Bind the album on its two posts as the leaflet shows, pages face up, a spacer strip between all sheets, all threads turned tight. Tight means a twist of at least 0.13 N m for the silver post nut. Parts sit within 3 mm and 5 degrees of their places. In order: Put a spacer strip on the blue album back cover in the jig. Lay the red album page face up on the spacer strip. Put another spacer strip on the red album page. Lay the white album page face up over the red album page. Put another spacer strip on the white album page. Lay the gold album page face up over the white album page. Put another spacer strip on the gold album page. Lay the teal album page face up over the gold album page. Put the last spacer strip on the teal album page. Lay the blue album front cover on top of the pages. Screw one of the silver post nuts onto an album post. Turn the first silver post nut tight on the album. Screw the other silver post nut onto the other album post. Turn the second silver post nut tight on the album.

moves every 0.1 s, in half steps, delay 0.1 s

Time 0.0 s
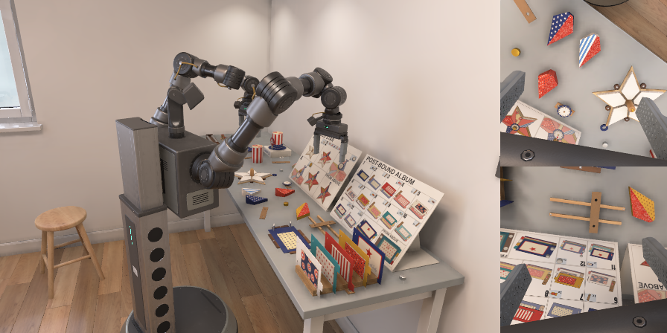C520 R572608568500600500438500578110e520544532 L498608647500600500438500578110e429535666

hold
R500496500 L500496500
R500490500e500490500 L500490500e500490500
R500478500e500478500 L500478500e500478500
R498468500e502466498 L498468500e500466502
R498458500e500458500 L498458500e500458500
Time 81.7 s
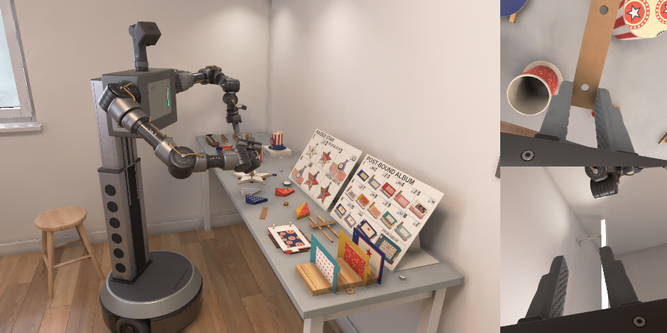C520 R496611666495466594404476486032e434619579 L478644778518598509543500410022e439562823

hold
hold
B500500495
B500500486
B500500475
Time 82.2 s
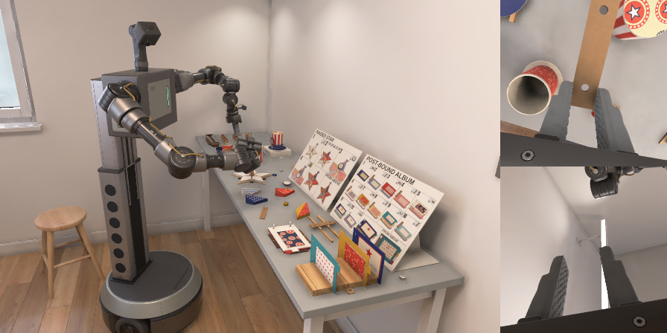C520 R496611665495466594404476486032e434619579 L478644778518598509543500410022e439562822

R499500494 L501498496 B500500465
B500500456
L501498496 B500500446
R500498498 B500500439
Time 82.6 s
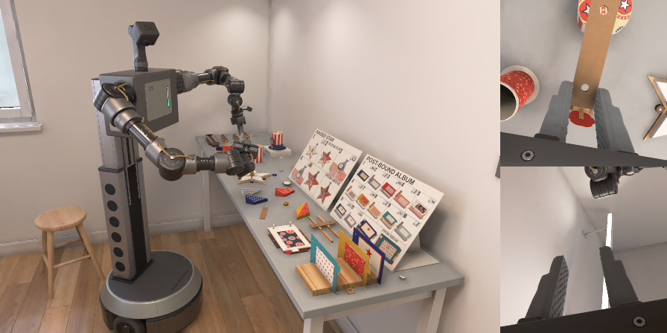C520 R493611652504466594403476495032e424619572 L487644766519598507534500406022e452561814

R500498498 L502500498 B500500431
B500500427
B500500421
B500500418
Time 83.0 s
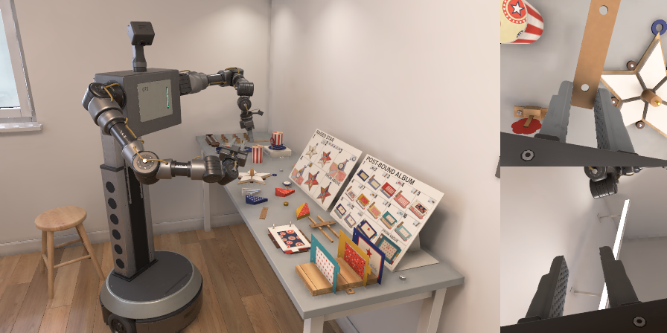C520 R486611627522466591404476514032e402619562 L502644740520598503515500401022e477561794

B500500416
L498498498 B500500417
R498500500 B500500416
B500500419
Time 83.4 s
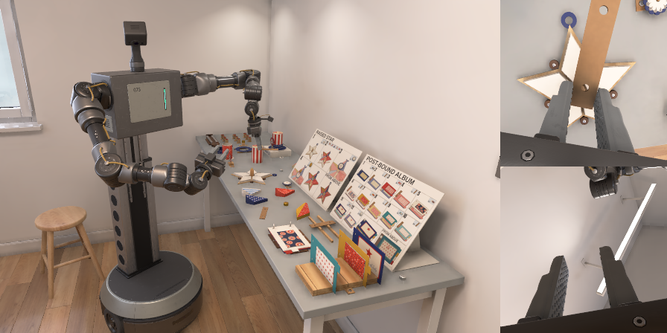C520 R469611599543466583410476536032e372619556 L512644705520598499491500400022e501561763

B500500422
B500500426
L500500502 B500500433
B500500440
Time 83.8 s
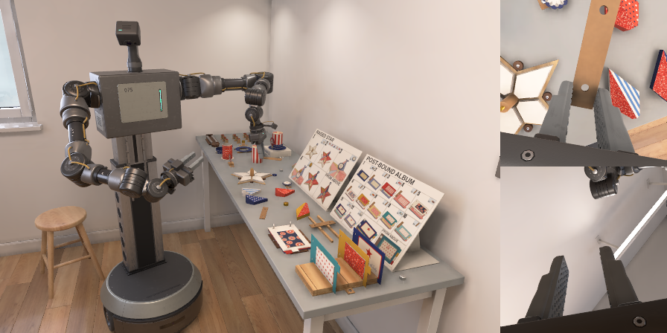C520 R448611576561466571421476556032e344619556 L513644670520598494469501405022e516561729

B500500448
R502498502 L500500502 B500500456
B500500465
R502498502 L501500504 B500500476
